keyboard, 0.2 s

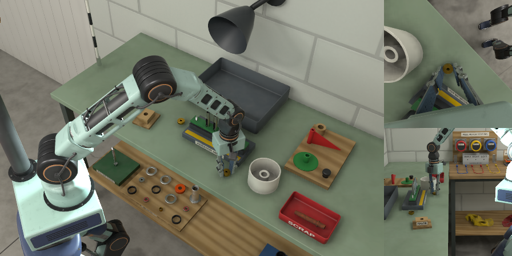R 113 1198 964, 0 100 1, -93 1 -35, 29. Base. Camera 2025, -1 71 70, 100 1 0

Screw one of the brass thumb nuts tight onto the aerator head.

> r16 q5 x6
